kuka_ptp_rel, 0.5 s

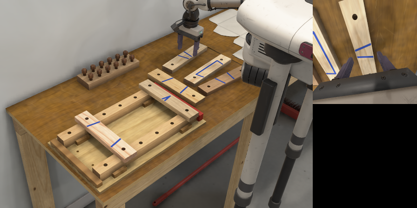R joints 73 101 -100 101 -80 78 109, 712 -202 45, 0 0 -100, 99 12 0, 70. Torso joints 613. Base. Camera -292 1008 994, 54 -56 -63, -69 -72 4

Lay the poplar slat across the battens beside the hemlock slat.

PTP_REL {A1 -0.48, A2 -2.15, A3 -1.80, A4 -0.36, A5 -2.38, A6 -1.39, A7 0.37}
SET_torso({t1 1.1})
